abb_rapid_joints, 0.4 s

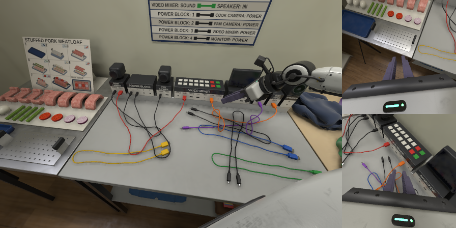R joints 40 95 -51 108 -85 38 -8, 502 -441 117, 62 22 -76, 33 -94 0, 22. L joints 92 86 -85 129 -106 74 45, 452 360 166, 50 0 -87, 0 -100 0, 20. Torso joints 392. Base. Head -22 45. Camera 146 -30 504, 66 -26 -71, -37 -93 0
T_ROB_R: MoveAbsJ [40.4,94.8,-51.2,107.9,-84.5,38.1,-7.8], vmax, fine, tool0;
T_ROB_R: g_MoveTo 21.7;
T_ROB_L: MoveAbsJ [91.8,86.1,-84.6,128.9,-106.3,73.7,44.9], vmax, fine, tool0;
T_ROB_L: g_MoveTo 19.6;
Set_torso [392.2];
Set_base [0.0,0.0,0.0];
Set_head [-21.6,44.9];

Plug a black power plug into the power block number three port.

T_ROB_R: MoveAbsJ [46.2,78.7,-52.4,101.8,-81.9,43.7,-24.0], vmax, fine, tool0;
T_ROB_L: MoveAbsJ [91.8,86.1,-84.7,129.0,-106.3,73.6,44.9], vmax, fine, tool0;
Set_base [0.2,-0.1,0.0];
Set_head [-21.5,44.9];
